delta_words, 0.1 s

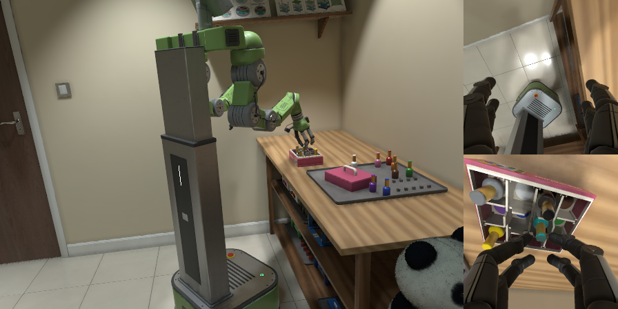R 361 491 1825, 31 94 12, -35 -1 94, 23, tips 18 -19 147, 18 20 146, -18 17 146, -18 -17 146. L 33 435 2117, 0 100 0, 97 0 -23, 126, tips 18 74 147, 18 -74 147, -18 -74 147, -18 74 147. Base. Camera 581, -2 27 96, 100 8 0

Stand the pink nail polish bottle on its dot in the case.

R right 18 up 26 near 11 tipaway 0 close 1t500500500i500500500m500501500r500499500 L right 0 tipaway 0 B500500500
